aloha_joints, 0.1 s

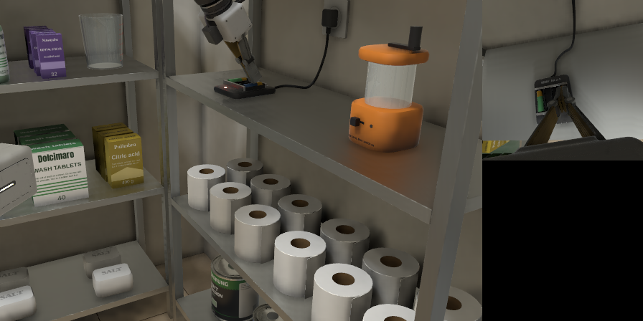R joints -66 50 71 -14 27 -154, 362 703 48, 32 44 -84, 78 -62 -4, 0. Camera 643 -407 280, -25 90 -36, 96 27 1
[-1.158, 0.869, 1.246, -0.250, 0.471, -2.679, 0.00]

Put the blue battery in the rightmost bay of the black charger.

[-1.157, 0.875, 1.234, -0.234, 0.493, -2.695, 0.00]
